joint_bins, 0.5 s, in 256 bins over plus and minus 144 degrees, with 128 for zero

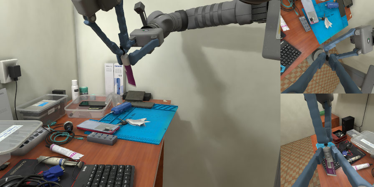R joints 81 50 -91 115 -130 22 -156, 591 -25 299, 52 77 -37, 82 -57 -2, 21. L joints 86 5 -60 38 -133 140 106, 609 -1 329, -38 -45 -81, -75 -35 55, 9. Camera 642 593 359, -14 -96 -25, -99 14 0

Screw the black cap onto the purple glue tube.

128 128 128 128 128 128 128 34 132 127 118 124 136 126 75 14
